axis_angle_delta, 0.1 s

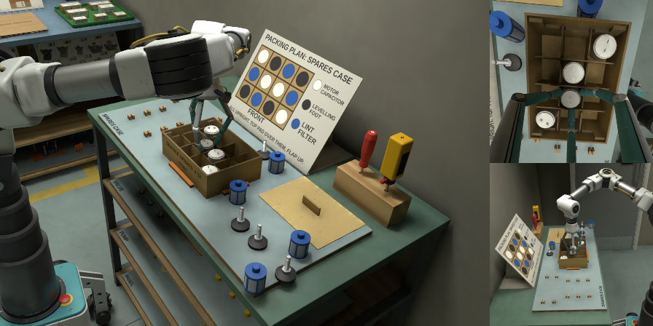R 524 -118 78, 0 0 -100, -96 28 0, 41, tips 0 -27 200, 23 13 200, -24 14 199. Base. Camera 111 -1102 764, 39 72 -57, 90 -44 7

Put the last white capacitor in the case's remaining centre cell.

position: 0.0 0.0 0.0; gripper: 2.7; thumb: 0.0 0.7 -0.2; index: -0.9 -0.5 -0.2; middle: 0.8 -0.5 -0.2
base: 0.0 0.0 0.0
